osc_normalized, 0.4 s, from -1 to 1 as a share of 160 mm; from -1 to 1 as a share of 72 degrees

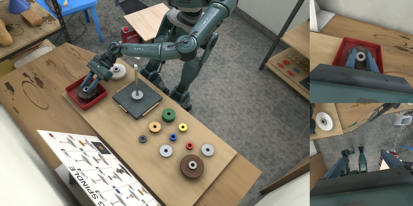R 368 -194 260, 0 0 -100, 0 -100 0, 110. L 690 -19 59, 86 -6 -50, -7 -100 0, 29. Base. Camera 975 597 857, -44 -35 -83, -66 75 3

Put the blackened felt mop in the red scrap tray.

[0.000, 0.000, 0.000, 0.000, 0.000, 0.000, -1.00, 0.000, 0.000, 0.000, 0.000, 0.000, 0.000, 0.20, 0.000, 0.000, 0.000]
